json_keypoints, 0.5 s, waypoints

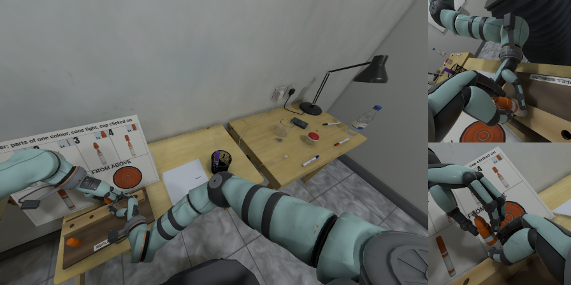R 466 220 68, 45 86 -24, 89 -46 0, 14, tips 13 26 104, 17 52 105, 3 53 104. L 466 218 109, 2 6 -100, 29 95 7, 25, tips 13 -20 104, 18 -58 105, 3 -58 105. Base. Camera 198 -26 615, 62 -26 -74, -31 -95 8
{"right": {"points": [413.0, 116.6, 96.3, 451.5, 227.9, 67.8, 481.4, 212.5, 67.9], "thumb": [12.6, 26.2, 104.1], "index": [16.7, 51.8, 104.9], "middle": [3.4, 52.8, 104.4]}, "left": {"points": [463.8, 210.7, 228.8, 472.2, 240.0, 110.6, 459.0, 196.8, 107.5], "thumb": [12.6, -20.2, 104.0], "index": [18.1, -58.3, 105.5], "middle": [3.2, -58.0, 105.4]}, "base": [0.0, 0.0, 0.000]}

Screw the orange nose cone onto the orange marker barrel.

{"right": {"points": [412.1, 116.4, 97.0, 456.4, 224.4, 67.7, 474.2, 215.3, 67.8], "thumb": [13.5, 44.2, 97.4], "index": [17.0, 41.6, 100.9], "middle": [3.7, 45.6, 101.6]}, "left": {"points": [464.1, 211.9, 228.9, 451.0, 235.8, 109.8, 480.2, 201.1, 108.3], "thumb": [12.6, -19.3, 104.1], "index": [18.1, -57.5, 105.4], "middle": [3.2, -57.5, 105.3]}, "base": [0.0, -0.3, 0.000]}
